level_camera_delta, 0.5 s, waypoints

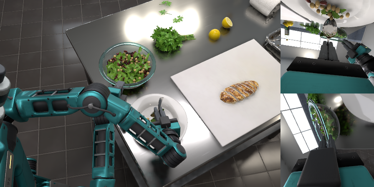R -64 867 581, 20 41 89, -8 91 -40, 11. L 82 850 457, -17 35 92, -98 0 -18, 7. Camera 966, 2 85 53, 100 -2 0

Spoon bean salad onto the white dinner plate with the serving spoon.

R500499500499500501490 L497491518478500497493
